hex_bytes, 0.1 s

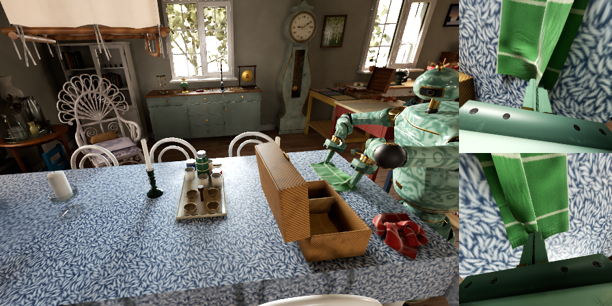R 582 644 1176, -31 95 -4, -94 -32 -9, 1. L 613 642 924, -31 95 -2, 94 31 10, 2. Base. Camera 683, -1 44 90, 100 3 0

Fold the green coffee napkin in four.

8067D98187E77EF7F9FFF7FE8238198177F6802FA7800800800
